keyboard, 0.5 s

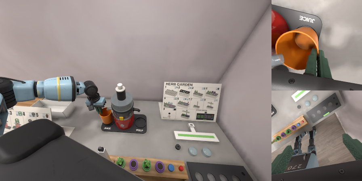R 352 77 82, 0 100 0, 92 0 -40, 110. L -252 517 416, 4 100 -1, -100 4 6, 4. Base. Head 23 38. Camera 1422, 0 62 79, 100 0 0

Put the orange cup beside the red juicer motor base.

L> d1 f1 w3 x4
